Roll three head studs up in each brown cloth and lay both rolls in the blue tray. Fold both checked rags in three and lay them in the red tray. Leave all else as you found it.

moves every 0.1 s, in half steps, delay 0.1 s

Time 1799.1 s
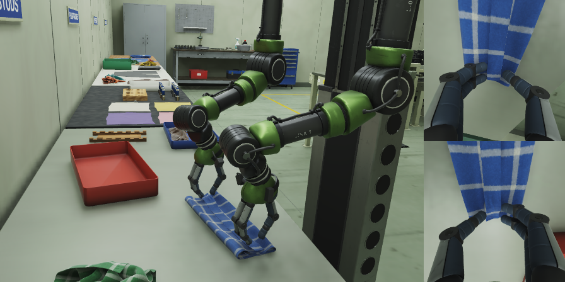C517 R498616504495600498412494453030t500475645i512523647m488521646e543529553 L527616444495600497588506547031t500525646i512477647m488477647e593529456

R514500509 L515502507i500499500
R516500509 L516500509
R516500508i500499500 L516500509
R518500508 L516500509
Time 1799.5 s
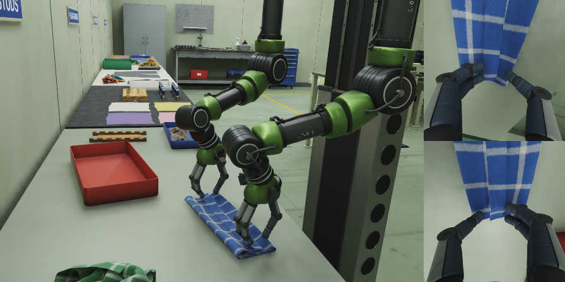C517 R499616505495600498412495453035t500474646i512526647m488525646e544529555 L529616445495600498588505547034t500526646i512475647m488475647e595529456

R518500508 L516500509
R518500510 L518498510
R518500510 L518498510
R520500511 L520500511
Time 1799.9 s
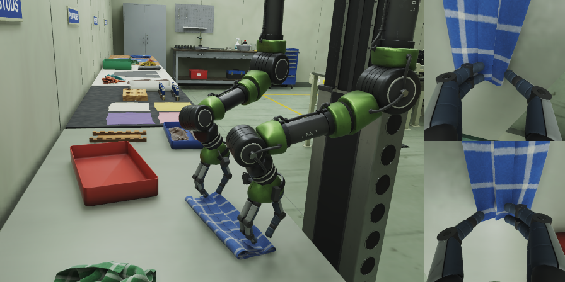C517 R502616506495600498412495453034t500474646i512525647m488525646e546529556 L532616446495600498588505547034t500526646i512475647m488475647e597529456

R520500511 L520500511
R520498511 L520500511
R520498511 L520498511
R523498512 L522498511
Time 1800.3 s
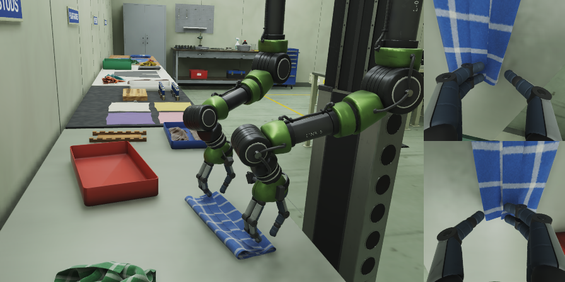C517 R505616508495600498412495453034t500474646i512525647m488525646e548528558 L534616448495600498588505547034t500526646i512475647m488475647e600529457

R525498514497500501500 L523496512499500502500
R525494514497500503500 L523494512499500504500
R525492514 L525492513497500503500
R522490511498500506500 L520492511496500505500
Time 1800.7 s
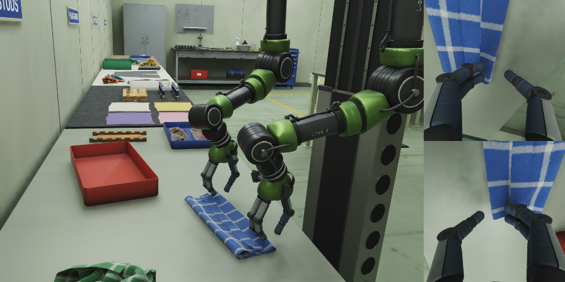C517 R508616510494600497412493453034t500474646i512525647m488525646e550528562 L538616449494600497588506547034t500526646i512475647m488475647e604528458

R516490508496500505500 L514490509496500507500
R511488506495500509500 L509488505495500509500
R506484502494500511500 L505484504494500511500
R504480501494500513500 L504480501494500513500
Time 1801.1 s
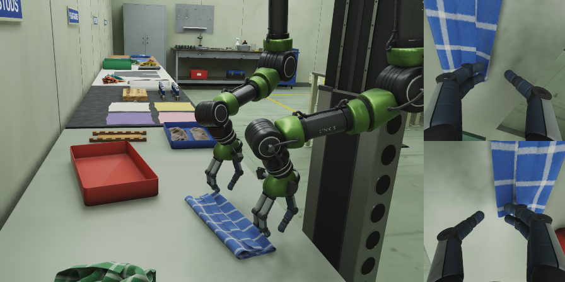C517 R510614511491599495412490453034t500474646i512525647m488525646e553527565 L540614450491599495588511547034t500526646i512475647m488475647e609528458

R503476503494500513500 L504476501494500513500
R503472503491500514500 L504472501493500515500
R503470503491500514500 L504470501494500513500
R502472501494500513500 L502472501494500513500
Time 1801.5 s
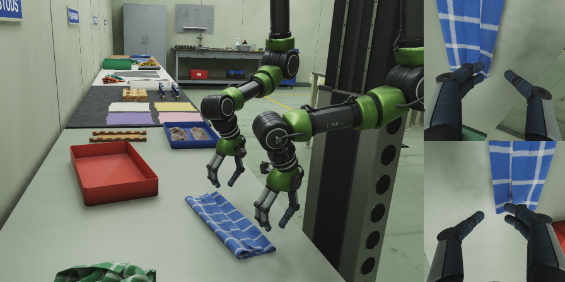C517 R511611511484598491413482453034t500474646i512525647m488525646e556526570 L540611451484598491587518547034t500526646i512475647m488475647e614527459

R502476501495500509500 L502476501495500509500
hold
hold
L500496500499500502500
